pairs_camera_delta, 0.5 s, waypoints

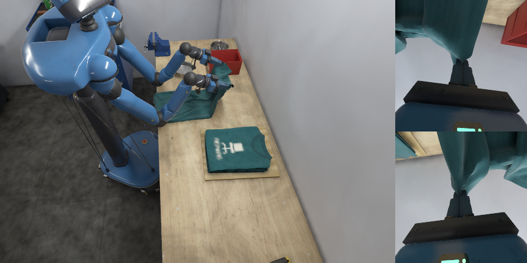R 158 -258 1252, 87 6 49, -26 -79 56, 5. L 132 -423 1370, 90 26 35, 1 -81 59, 4. Base. Camera 1991, 3 -58 -81

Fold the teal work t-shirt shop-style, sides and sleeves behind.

R: position x=-1 y=-1 z=-1 rotation rx=+0.0 ry=+0.1 rz=-0.1 grip=+2 | L: position x=-2 y=+0 z=-1 rotation rx=+0.0 ry=+0.1 rz=-0.1 grip=+2 | base forward=+0 left=+0 turn_left=+0.0
